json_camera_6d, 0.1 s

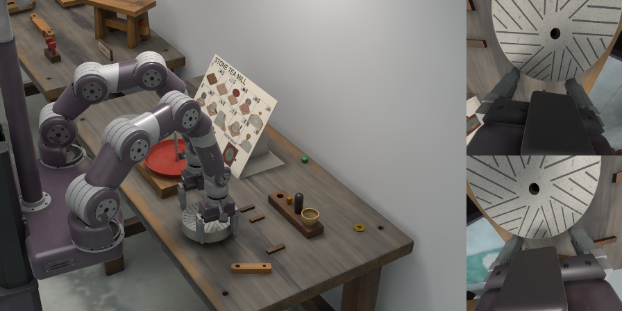R -47 232 2091, -1 82 57, 92 -22 33, 94. L -107 148 2208, 0 85 53, -92 21 -34, 94. Base. Camera 1395, 0 -83 -55
{"right": {"position": [-0.047, 0.232, 2.091], "rotation": [-0.397, -0.525, 0.753, 0.918, -0.222, 0.330], "gripper": 0.094}, "left": {"position": [-0.107, 0.148, 2.208], "rotation": [0.399, 0.489, -0.776, -0.917, 0.214, -0.336], "gripper": 0.094}, "base": [0.000, 0.000, 0.000]}

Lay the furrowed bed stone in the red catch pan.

{"right": {"position": [-0.049, 0.224, 2.096], "rotation": [-0.398, -0.549, 0.735, 0.917, -0.223, 0.329], "gripper": 0.094}, "left": {"position": [-0.105, 0.150, 2.200], "rotation": [0.393, 0.466, -0.793, -0.919, 0.210, -0.333], "gripper": 0.094}, "base": [0.000, 0.000, 0.000]}
